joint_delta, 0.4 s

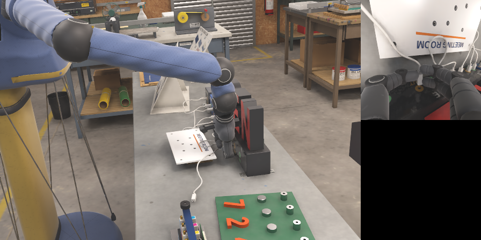R joints 74 66 -93 73 -63 27 8, 759 -589 37, 7 50 -86, -3 87 50, 3, tips 0 -16 159, 15 6 161, -15 14 161. Torso joints 851. Base. Camera 497 -1861 673, 8 93 -37, 99 -12 -8

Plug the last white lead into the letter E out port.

R503493501492496500499497t500514492i500489494m500487494 B500500500
